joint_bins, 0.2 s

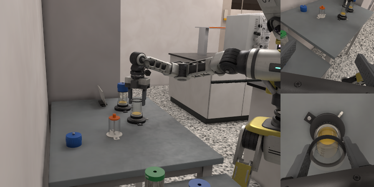R joints -44 63 63 98 -107 108 149, 234 -593 96, 0 0 -100, -25 97 0, 57. L joints 61 51 -44 110 124 -64 134, 405 66 278, -4 -92 -38, -100 7 -7, 110. Torso joints 409. Camera 1203 148 452, -78 -58 -25, -60 80 2

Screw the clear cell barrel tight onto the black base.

133 125 126 130 124 130 173 121 128 128 128 128 128 128 128 255 128
